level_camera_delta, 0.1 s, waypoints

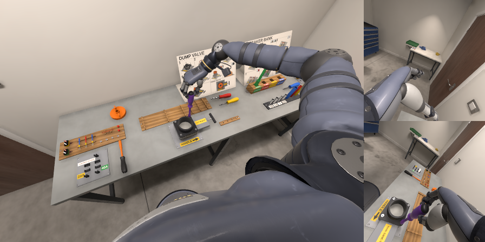R 44 485 461, -6 100 -6, -96 -8 -27, 20, tips 14 29 124, 24 65 125, 6 63 125, -11 43 56, -22 42 51. L -506 151 99, -65 54 53, 63 0 78, 96, tips 15 12 123, 21 -106 124, 4 -106 125, -13 -107 122, -28 -104 102. Base. Head -22 57. Camera 1613, 0 84 54, 100 0 0

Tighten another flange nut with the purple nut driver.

R505506498500542499485t505526490i497481493m500492497r501499501l500500500 L503499499500500500500 B500500500 E501499
